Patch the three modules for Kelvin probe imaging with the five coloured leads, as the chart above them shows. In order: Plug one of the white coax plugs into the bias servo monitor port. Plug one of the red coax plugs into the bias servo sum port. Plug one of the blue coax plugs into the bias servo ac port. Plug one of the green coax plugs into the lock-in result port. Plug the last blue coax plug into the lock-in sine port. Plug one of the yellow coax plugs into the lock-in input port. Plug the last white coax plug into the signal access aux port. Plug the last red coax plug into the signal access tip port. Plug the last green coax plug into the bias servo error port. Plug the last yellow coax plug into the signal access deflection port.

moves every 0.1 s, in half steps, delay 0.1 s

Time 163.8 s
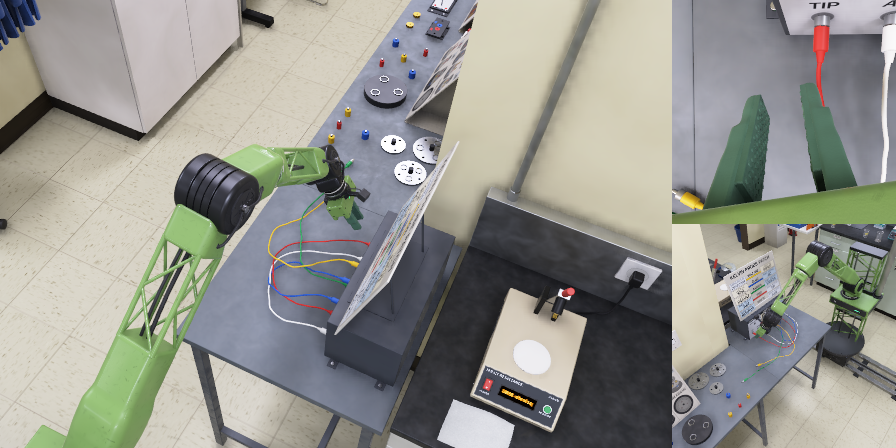C551 R536852536549587495490500400025e455733456

R472478597500450500500
R476484598500448500540
R481490598501448498540
R484494598501448498540
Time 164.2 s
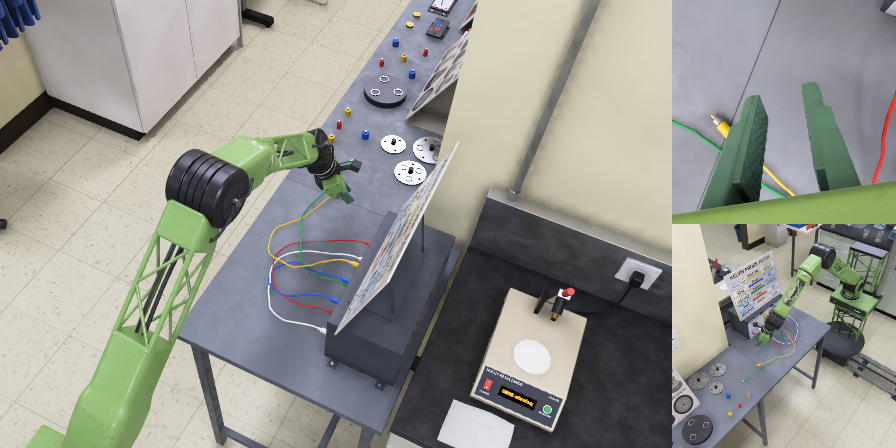C551 R530848557548587513528499404039e452735461

R486502602500450500500
R489506604502450501500
R490510607503448499500
R492518606503450499500
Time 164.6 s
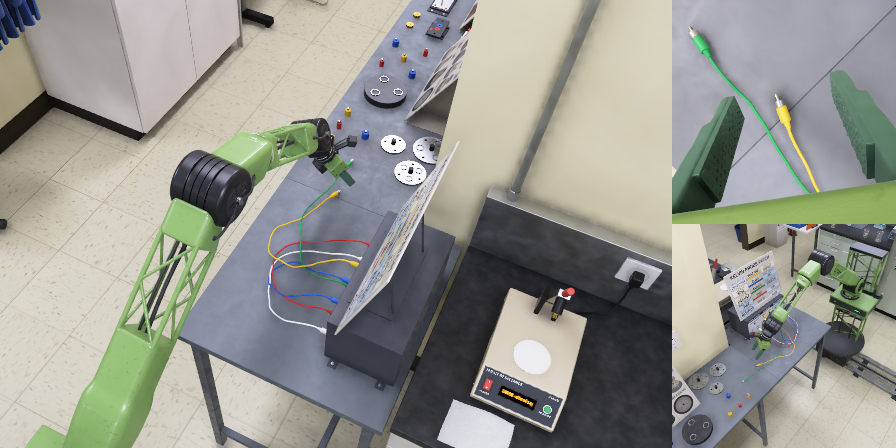C551 R526848579540587530562499421068e453744468

R494532600502456501500
R499540582502464501500
R504542554503474499500
R505532528503484499500
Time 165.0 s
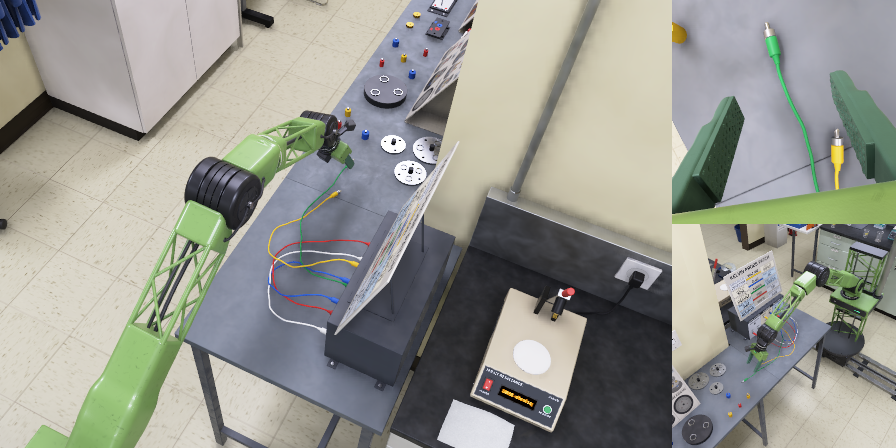C551 R525856597530587540580499441068e457758476

hold
R502504501
hold
hold
